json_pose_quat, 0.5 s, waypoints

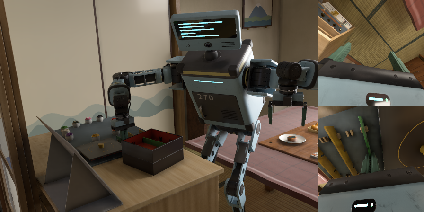R 529 -295 30, -1 0 -100, 95 -32 -1, 3. L 355 446 188, 0 0 -100, -25 97 0, 110. Base. Camera 1615 773 613, -77 -59 -26, -59 80 -6
{"right": {"position": [0.529, -0.295, 0.030], "rotation": [0.003, -0.813, -0.583, 0.005], "gripper": 0.003}, "left": {"position": [0.355, 0.446, 0.188], "rotation": [0.002, -0.125, 0.992, 0.002], "gripper": 0.110}, "base": [0.000, 0.000, 0.000]}

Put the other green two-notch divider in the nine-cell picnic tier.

{"right": {"position": [0.530, -0.295, 0.063], "gripper": 0.000}}
